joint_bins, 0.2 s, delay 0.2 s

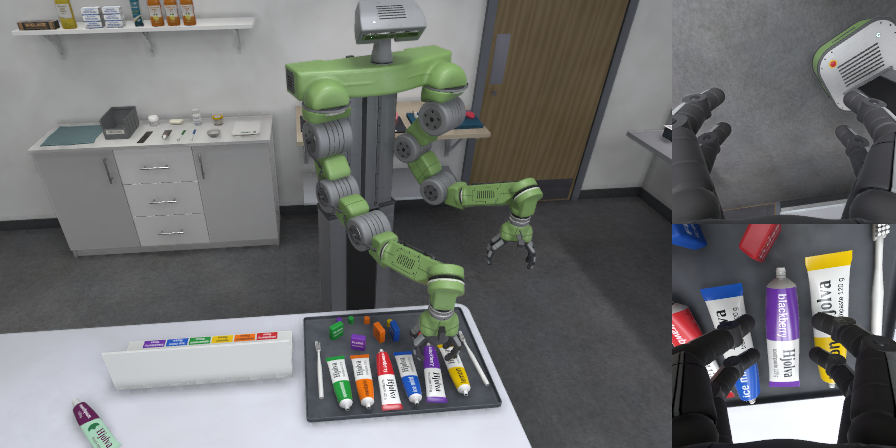R joints -6 19 46 39 55 -137 -4, 587 -128 67, -7 4 -100, 45 90 0, 50, tips 18 -33 146, 18 33 147, -18 33 147, -18 -33 147. L joints 21 -37 70 82 116 153 149, 370 312 64, -1 0 -100, -58 -81 0, 107, tips 18 61 147, 18 -61 147, -18 -61 147, -18 61 147. Torso joints 793. Base. Camera 1247 -691 1005, -77 34 -55, 41 91 -1

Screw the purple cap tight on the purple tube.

128 129 126 131 130 126 130 101 128 128 128 128 128 128 128 128 128 128 128 128 116 140 131 105 141 110 66 166 128 123 128 128 133 128 128 133 128 128 123 128 127 128 128 128
